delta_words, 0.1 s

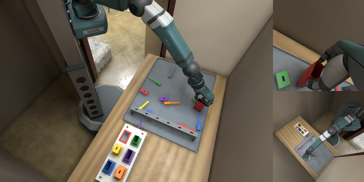R 356 744 461, 4 100 5, 78 0 -63, 28, tips 15 17 124, 15 75 125, 6 43 74. Base. Camera 828, 0 81 58, 100 0 0

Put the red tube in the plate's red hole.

R near 1 tipaway 3 cw 5 tipright 2 close 15t500503500i500498500m500500498 B500500500
